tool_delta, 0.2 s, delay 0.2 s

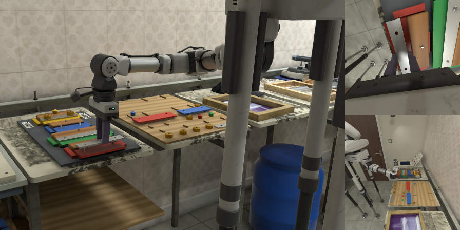R -205 419 1116, -5 100 -2, -58 -1 81, 29. Base. Camera 478, 1 29 96, 100 -3 0

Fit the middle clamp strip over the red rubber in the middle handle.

R501510502500501500472
